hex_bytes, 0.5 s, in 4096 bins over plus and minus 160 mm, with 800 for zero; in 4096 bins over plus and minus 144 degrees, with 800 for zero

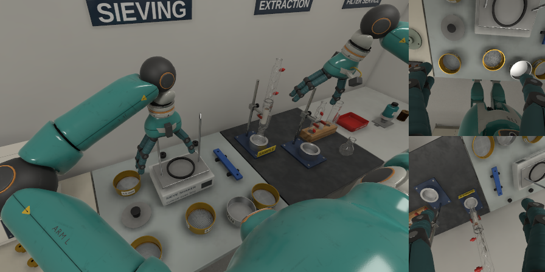R 358 320 603, -22 96 18, -97 -19 -17, 126, tips 0 -75 146, 12 74 147, -12 74 147. L -87 418 422, 0 100 0, 87 0 49, 126, tips 0 75 145, 12 -74 147, -12 -74 147. Base. Camera 729, 2 63 78, 100 -4 0

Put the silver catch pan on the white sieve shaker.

882A86BBE7D3810775000800800800800800800800800800800800800800800800000800800800800800800800800800800800800
